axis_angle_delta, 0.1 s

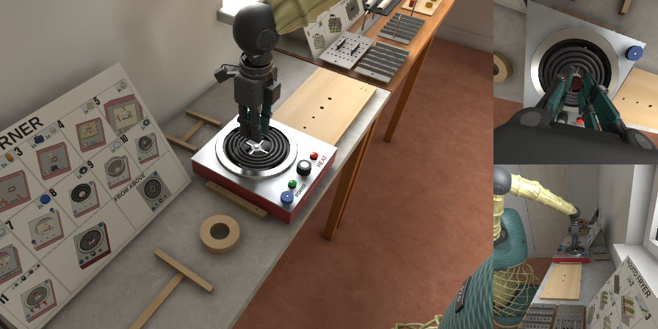R 675 -122 117, 0 0 -100, 0 -100 0, 20. Camera 355 396 664, 37 -57 -74, -83 -56 1

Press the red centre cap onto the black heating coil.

position: -0.5 0.0 -1.6; gripper: 1.1
